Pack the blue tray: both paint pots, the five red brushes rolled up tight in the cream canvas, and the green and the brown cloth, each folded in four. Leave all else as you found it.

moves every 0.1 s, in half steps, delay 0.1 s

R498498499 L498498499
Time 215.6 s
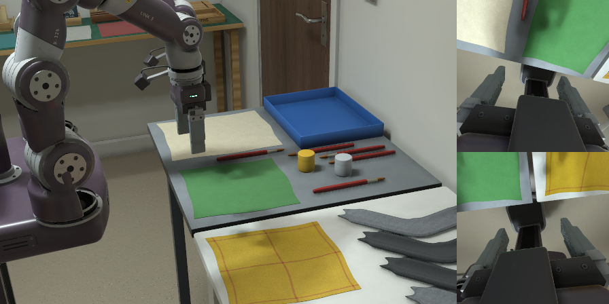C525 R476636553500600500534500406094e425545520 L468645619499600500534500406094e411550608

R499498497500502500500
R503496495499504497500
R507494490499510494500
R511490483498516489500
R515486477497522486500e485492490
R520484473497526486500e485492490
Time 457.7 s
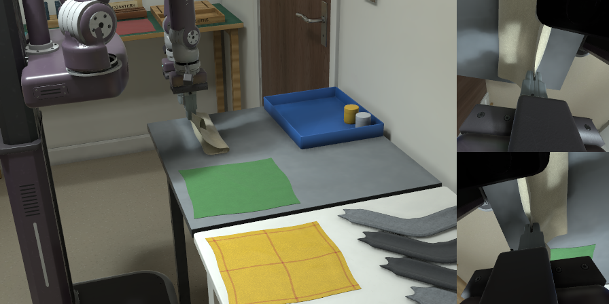C525 R466667660500600500596500528002e458540653 L457667693500600500404500473002e454539693

R496494499
hold
hold
hold
hold
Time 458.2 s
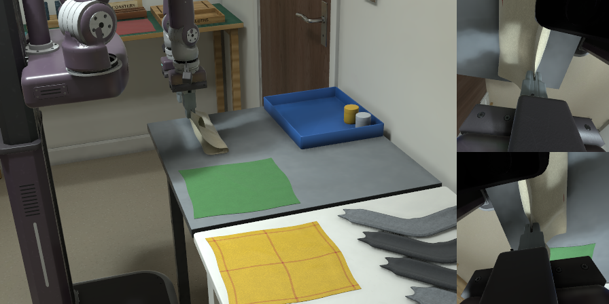C525 R466666660500600500596500528002e457539653 L457666693500600500404500473002e454539693

hold
R497502498 L496502499
R494506498 L494506498
R492510497e497512501 L489510498e506506499
R488516497 L488514497
R486520496 L483520496
R483522496 L483524496
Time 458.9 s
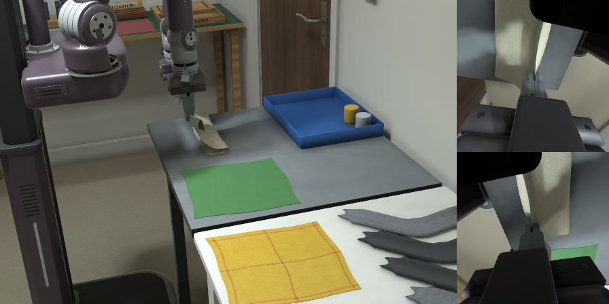C525 R464669660500600500596500527002e457543654 L455669693500600500404500473002e456542691

R485524497 L485526497
R488526497 L488524497
R491528496 L489526498
R492528497500502500500 L492528497
R494528498 L494528498
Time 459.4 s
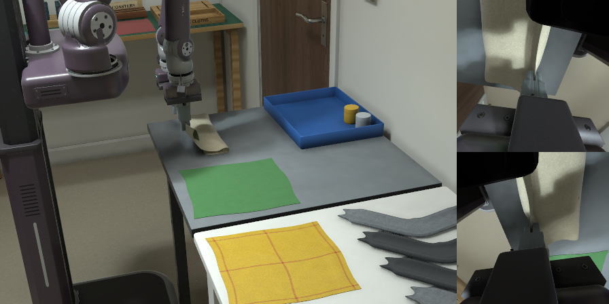C525 R461676659500600500596500527002e459549658 L452676692499600500404500473002e459550690

R497528501 L496528499
R498528499 L497528501
R498528499 L498528499
R497526498 L498526499
R496522499 L498522499
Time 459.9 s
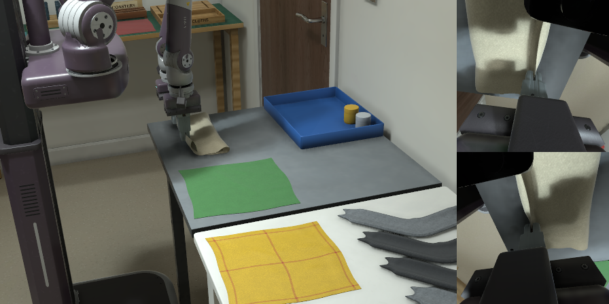C525 R461684659500600500596500527002e461557660 L451684692499600500404500473002e462558689

R497516501 L496516499
R498510499 L498510499
hold
hold
hold
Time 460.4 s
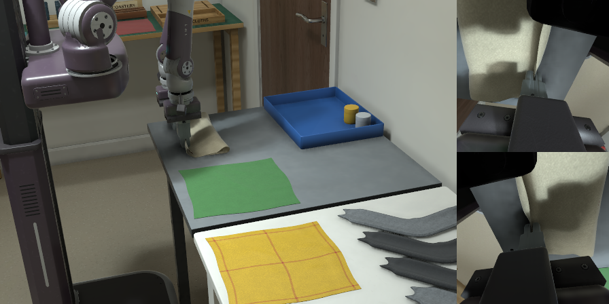C525 R461687659500600500596500527002e461560661 L451687692500600500404500473002e463561689

R496498499500500500510 L496498499498498499510
R494498498500500500506 L494498498498498499506
L494498498
Le479496499
Le473494501
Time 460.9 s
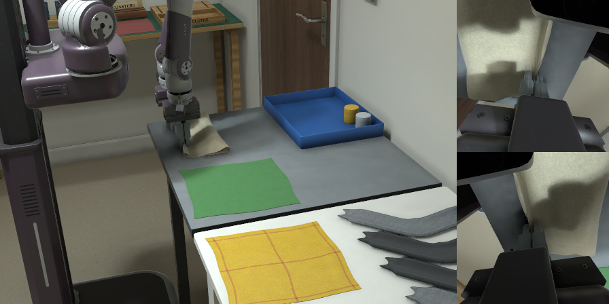C525 R460687659500600500596500527006e461560661 L450687692500600500404500472006e463561689

Le469494504
Le469494504
R497498501 Le469494504
Le469492504
L498498499e467492503
R497498498500498500516 L497496498500500500516
R491496496 L489496498
R482496495500500500505 L482496495500500500517
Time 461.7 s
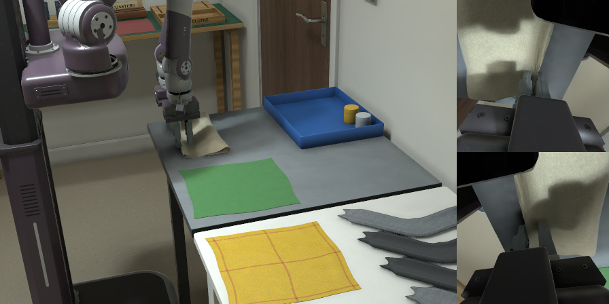C525 R459687659500600500596500528022e461559661 L450687692500600500404500472022e463561688

R477494495 L476496494
R478496493 L476494494
R498498499500500500500 L498498499500500500500
hold
hold
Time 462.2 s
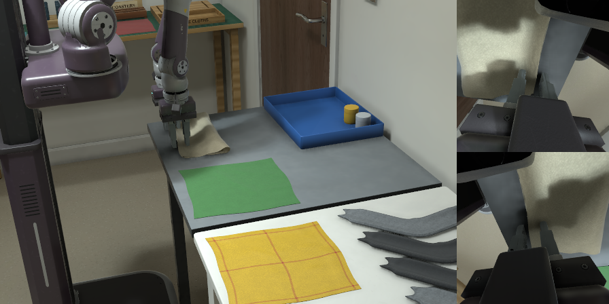C525 R458686658500600500596500527026e460559661 L448686691500600500404500472026e463561687

hold
hold
R500496500502500501513 L500496500498500499513
R503490502503500499511 L503490502498500499511
R508480503504500501500 L508480503496502499500
R512474503506500502500 L512474503492502497500
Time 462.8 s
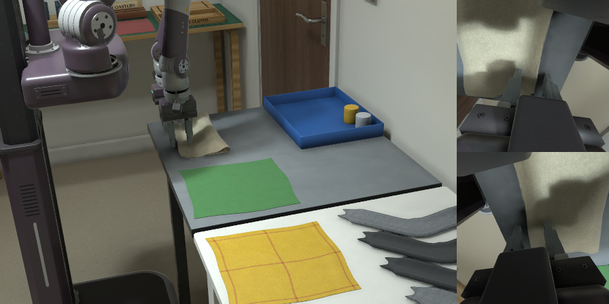C525 R459684658500600502596500527037e460557660 L449684692501600498404500472037e462559689

R518474505508500503500 L518472505492502497500
R523476508508498503511 L524476506492502497509
R531482511506498502500 L532482506494502498500
R536490511506500502510 L536490504494500498507
R538496511 L538494503
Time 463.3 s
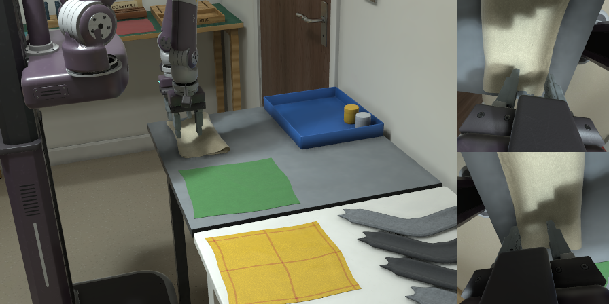C525 R466679661497600508596500527057e466552656 L456679693503600491404500473053e462553697

R540496512504500501509 L537496505496500499508
R540494512504500501500 L540494505495500497500
R539496513504500501500 L540496505
R536500511503500499500 L534498506498500499500
R531502508503500499500 L530502505
